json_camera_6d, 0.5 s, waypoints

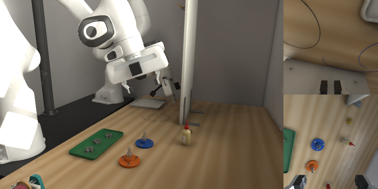R 5 -32 661, 33 92 22, 94 -30 -14, 80. L 163 29 1003, 33 94 0, 25 -9 96, 10. Camera 1118, 0 -97 -24
{"right": {"position": [0.005, -0.032, 0.661], "rotation": [0.065, -0.254, 0.965, 0.943, -0.300, -0.143], "gripper": 0.080}, "left": {"position": [0.163, 0.029, 1.003], "rotation": [-0.909, 0.317, 0.270, 0.255, -0.090, 0.963], "gripper": 0.010}}

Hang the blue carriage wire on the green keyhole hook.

{"right": {"position": [0.005, -0.032, 0.661], "rotation": [0.068, -0.253, 0.965, 0.944, -0.298, -0.145], "gripper": 0.080}, "left": {"position": [0.168, 0.053, 0.978], "rotation": [-0.777, 0.369, 0.510, 0.467, -0.203, 0.860], "gripper": 0.010}}
